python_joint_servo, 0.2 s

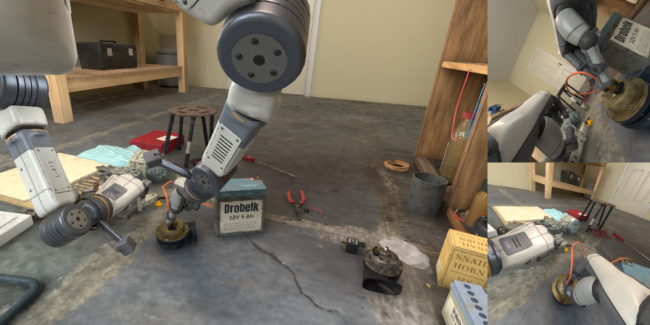R joints 54 9 -132 71 23 8 62, 229 86 80, -36 18 -91, 30 95 7, 0, tips 16 45 123, 16 58 127, 6 45 63, -10 43 56, -22 42 51. L joints -18 1 -51 49 -84 -100 124, 178 193 77, 28 68 -67, -67 -36 -65, 8, tips 18 -31 106, 18 -63 108, 6 -44 74, -10 -40 66, -22 -39 59. Torso joints 20. Camera 116 -474 441, 43 83 -37, 89 -44 4
right.servo_j([0.941, 0.153, -2.309, 1.236, 0.407, 0.138, 1.090])
right.gripper.move(0.000)
right.move_thumb(0.016, 0.045, 0.123)
right.move_index(0.016, 0.058, 0.127)
right.move_middle(0.006, 0.045, 0.063)
right.move_ring(-0.010, 0.043, 0.056)
right.move_little(-0.022, 0.042, 0.051)
left.servo_j([-0.307, 0.011, -0.896, 0.851, -1.472, -1.745, 2.169])
left.gripper.move(0.008)
left.move_thumb(0.018, -0.031, 0.106)
left.move_index(0.018, -0.063, 0.108)
left.move_middle(0.006, -0.044, 0.074)
left.move_ring(-0.010, -0.040, 0.066)
left.move_little(-0.022, -0.039, 0.059)
torso.move(0.020)

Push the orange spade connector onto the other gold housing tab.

right.servo_j([0.934, 0.147, -2.311, 1.225, 0.407, 0.120, 1.088])
right.move_thumb(0.020, 0.076, 0.105)
right.move_index(0.025, 0.015, 0.104)
right.move_ring(-0.010, 0.043, 0.057)
left.servo_j([-0.309, 0.013, -0.896, 0.859, -1.472, -1.746, 2.165])
left.gripper.move(0.007)
left.move_thumb(0.018, -0.031, 0.107)
left.move_index(0.018, -0.062, 0.108)
left.move_little(-0.021, -0.039, 0.059)
